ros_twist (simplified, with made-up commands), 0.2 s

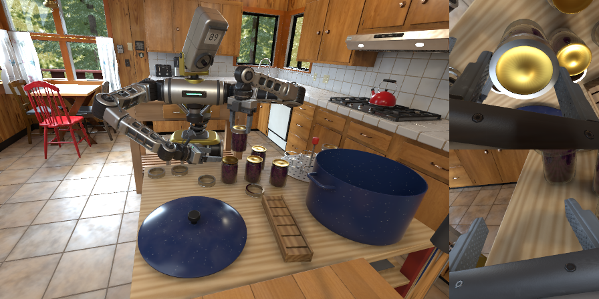R 335 88 72, -40 88 -26, 91 42 0, 88. L 352 193 202, -1 0 -100, 71 70 0, 70. Base. Camera 1197 34 482, -91 11 -41, 10 99 5

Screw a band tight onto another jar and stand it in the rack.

right_twist: {linear: {x: 0.002, y: -0.006, z: 0.002}, angular: {x: 0.00, y: 0.00, z: 0.00}}
right_gripper: {position: 0.088}
left_twist: {linear: {x: 0.113, y: 0.247, z: 0.079}, angular: {x: -0.03, y: -0.03, z: 1.95}}
left_gripper: {position: 0.058}
cmd_vel: {linear: {x: 0.000, y: 0.000}, angular: {z: 0.00}}
